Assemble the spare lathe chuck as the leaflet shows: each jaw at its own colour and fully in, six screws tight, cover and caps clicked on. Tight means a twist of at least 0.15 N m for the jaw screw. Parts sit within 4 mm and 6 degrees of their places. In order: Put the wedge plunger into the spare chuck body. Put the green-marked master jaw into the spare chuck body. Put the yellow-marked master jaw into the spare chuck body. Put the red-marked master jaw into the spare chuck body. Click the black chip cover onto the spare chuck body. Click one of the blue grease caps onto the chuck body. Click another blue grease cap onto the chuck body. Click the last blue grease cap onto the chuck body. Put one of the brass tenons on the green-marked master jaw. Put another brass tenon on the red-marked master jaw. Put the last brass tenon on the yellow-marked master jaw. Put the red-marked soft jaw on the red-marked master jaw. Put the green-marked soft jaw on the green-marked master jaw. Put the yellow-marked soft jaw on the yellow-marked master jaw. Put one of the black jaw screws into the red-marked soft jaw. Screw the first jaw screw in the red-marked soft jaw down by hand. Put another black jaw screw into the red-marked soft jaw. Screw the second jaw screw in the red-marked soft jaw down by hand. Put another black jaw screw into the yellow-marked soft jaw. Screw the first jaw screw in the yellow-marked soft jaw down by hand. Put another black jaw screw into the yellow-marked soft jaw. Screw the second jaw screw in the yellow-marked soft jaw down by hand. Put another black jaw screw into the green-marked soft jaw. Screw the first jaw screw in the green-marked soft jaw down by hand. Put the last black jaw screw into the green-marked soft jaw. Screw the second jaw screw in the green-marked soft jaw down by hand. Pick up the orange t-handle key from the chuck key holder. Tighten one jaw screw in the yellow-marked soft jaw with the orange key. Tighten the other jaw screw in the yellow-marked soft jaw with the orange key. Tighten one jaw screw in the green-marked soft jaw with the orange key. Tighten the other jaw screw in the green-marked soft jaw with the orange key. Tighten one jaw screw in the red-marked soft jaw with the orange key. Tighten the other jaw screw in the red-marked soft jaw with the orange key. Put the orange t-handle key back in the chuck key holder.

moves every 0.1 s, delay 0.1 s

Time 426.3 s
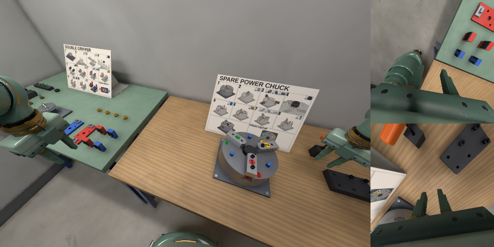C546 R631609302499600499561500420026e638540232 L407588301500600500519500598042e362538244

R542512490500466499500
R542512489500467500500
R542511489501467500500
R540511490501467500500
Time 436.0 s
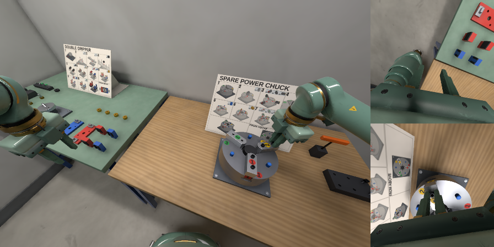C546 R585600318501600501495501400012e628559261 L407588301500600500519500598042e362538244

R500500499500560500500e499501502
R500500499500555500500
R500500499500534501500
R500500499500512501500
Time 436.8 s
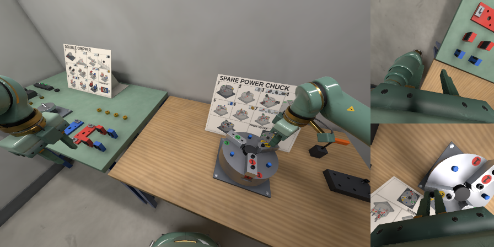C546 R585600318501600500414501449012e628561261 L407588301500600500519500598042e362538244

R500500500500453500500
R500499500500443500500
R500499499500441500500
R500499499500441500500
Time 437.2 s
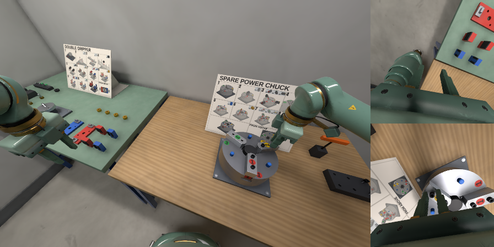C546 R585600318501600501457501410020e629557261 L407588301500600500519500598042e362538244

R500499500500441500500
R500499500500441500500
R500500500500441500500
R500500500500440500500
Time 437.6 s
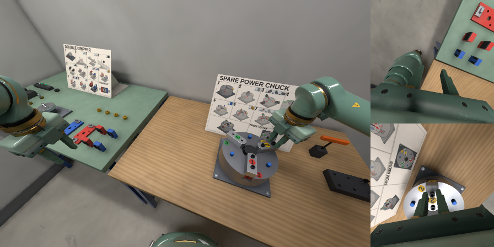C546 R585600318500600501543501410020e630553261 L407588301500600500519500598042e362538244

R500499499500441500500
R500499499500441501500
R500500500500441501500
R500500500500442500500
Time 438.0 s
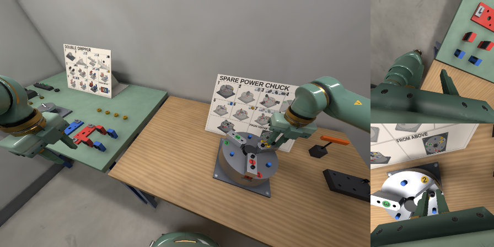C546 R585600318499600500598501479020e630550261 L407588301500600500519500598042e362538244

R500499499500441500500
R500499499500441500500
R500500500500441500500
R500500500500441500500
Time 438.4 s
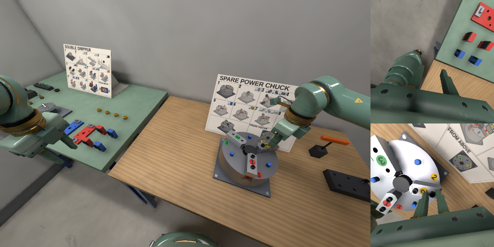C546 R585600318499600499578501562020e630547261 L407588301500600500519500598042e362538244

R500499500500441501500
R500499499500440501500
R500499499500441500500
R500500500500441500500
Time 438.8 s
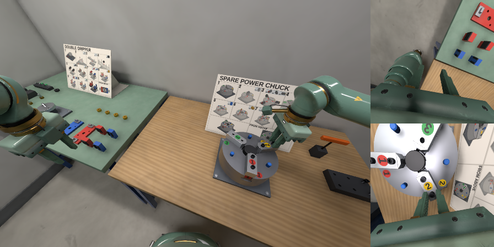C546 R585600318499600499500501600020e630545261 L407588301500600500519500598042e362538244

R500500500500448500480
R500500500500490500500
R500499499500535500500
R500499499500556500500
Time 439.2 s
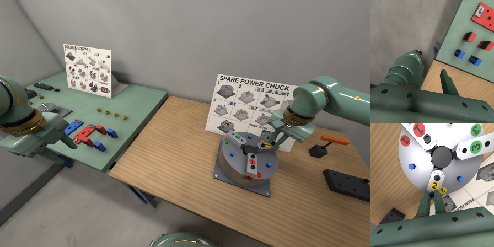C546 R585600318500600499440501580012e630543262 L407588301500600500519500598042e362538244

R500499499500559500500
R500499500500559500500
R500499500500560500500
R500499500500560500500
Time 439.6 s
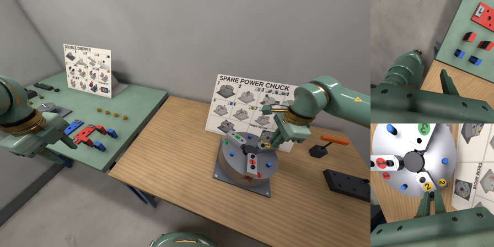C546 R585600318499600499528501596012e630546261 L407588301500600500519500598042e362538244

R500499500500559500500
R500499500500560500500
R500499500500558500500
R500499500500559500500
